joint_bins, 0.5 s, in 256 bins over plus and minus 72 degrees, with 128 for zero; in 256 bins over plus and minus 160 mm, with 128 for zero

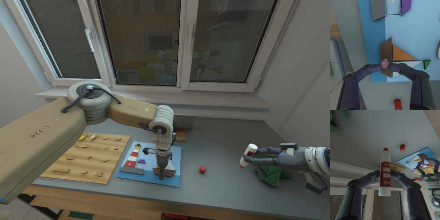R joints 110 65 -98 129 -49 -7 21, 443 -219 192, 51 48 -71, -68 73 0, 19, tips 0 -18 146, 0 18 146. L joints 103 5 -113 89 -68 10 0, 396 98 31, 0 0 -100, 100 10 0, 12, tips 0 14 130, 0 -14 131. Torso joints 412. Base. Head 14 31. Camera 118 20 544, 82 21 -52, 25 -97 0

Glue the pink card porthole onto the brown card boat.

128 128 128 128 128 128 128 7 128 128 128 128 128 128 128 127 127 127 128 129 127 0 128 128 128 128 128 128 128 128 128 128 128 128
